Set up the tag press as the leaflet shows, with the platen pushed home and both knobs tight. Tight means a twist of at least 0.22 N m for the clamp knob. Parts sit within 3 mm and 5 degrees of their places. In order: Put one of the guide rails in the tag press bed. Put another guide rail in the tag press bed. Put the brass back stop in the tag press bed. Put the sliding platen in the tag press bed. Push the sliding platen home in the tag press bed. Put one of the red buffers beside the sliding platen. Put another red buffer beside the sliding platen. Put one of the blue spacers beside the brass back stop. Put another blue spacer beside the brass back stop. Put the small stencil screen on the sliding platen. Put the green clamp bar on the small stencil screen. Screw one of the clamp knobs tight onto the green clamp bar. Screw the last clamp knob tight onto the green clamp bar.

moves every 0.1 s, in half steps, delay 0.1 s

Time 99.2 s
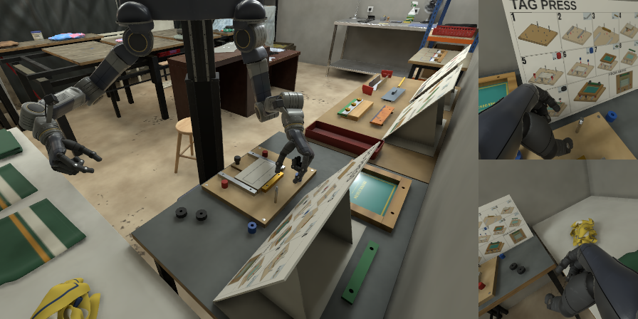C535 R390607400582557507508500400025t515519624i515574625m507544574r490540566l478539560e345588501 L531618397455579458432500573032t515486624i516421626m506457574r490460566l478461560e529614508

L433506424508512490500
L433506424507512489500
L433504424507512489500e512454410
L442512435506510491500e503456422
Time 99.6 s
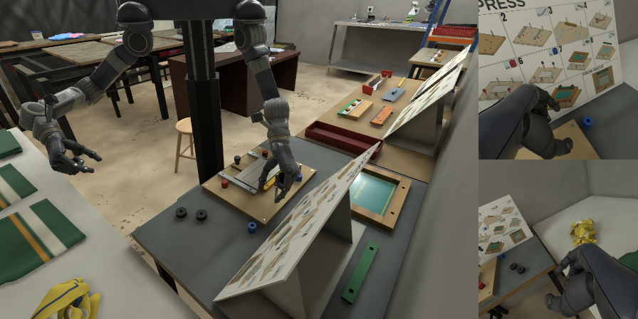C535 R390607401582557506508500400025t515519624i515574625m507544574r490540566l478539560e345588501 L516620380458585467438500578032t515486624i516421626m506457574r490460566l478461560e535607490

L458526451505508492500
L473536472
L489536490
L500528500500500500500
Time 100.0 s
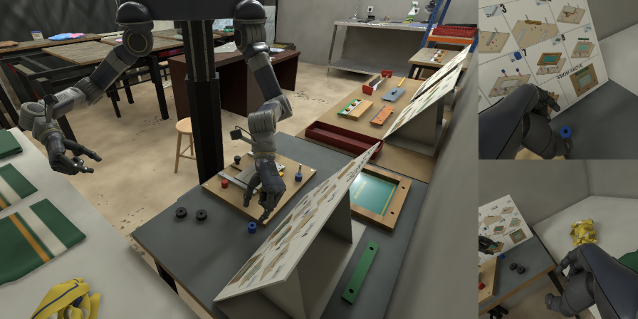C535 R390607400582557506508500400025t515519624i515574625m507544574r490540566l478539560e345589501 L506625368462588473443500582032t515486624i516421626m506457574r490460566l478461560e534600477

L504514502
hold
hold
hold
